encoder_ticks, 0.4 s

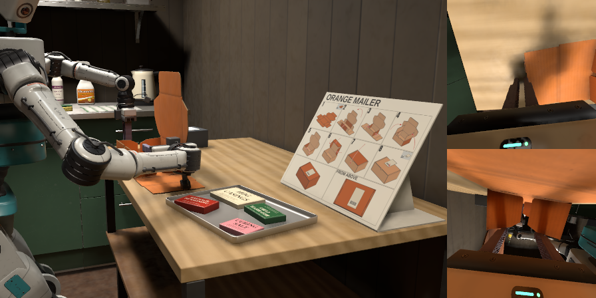R joints 22 51 -33 88 144 -66 84, 456 -140 910, 11 99 -4, -99 11 -1, 74. L joints 95 45 -107 90 93 -76 37, 506 263 832, 1 1 -100, -12 -99 -1, 13. Torso joints 321. Base. Camera -114 -1413 1169, 53 83 -19, 84 -54 0
2296,2626,1674,3044,3691,1303,3004,74,3131,2564,826,3077,3105,1179,2471,13,321,0,0,2048

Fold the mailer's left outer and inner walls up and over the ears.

2293,2625,1669,3037,3684,1301,3002,75,3114,2615,872,3058,3186,1197,2386,14,321,0,0,2048
